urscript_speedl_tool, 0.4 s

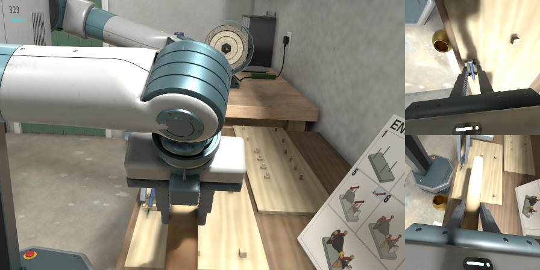R -11 286 476, -1 82 58, 100 0 2, 39. L -90 409 752, 0 91 -42, 100 0 2, 26. Base. Camera 1237, 2 33 94, 100 -5 0

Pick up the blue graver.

speedl(in_tool([0.000, 0.000, 0.000, 0.00, 0.00, 0.00]), a=5) # right
rq_move(196) # right
speedl(in_tool([-0.001, -0.001, 0.001, 0.01, 0.00, 0.02]), a=5) # left
rq_move(255) # left
set_base([0.000, 0.000, 0.000])
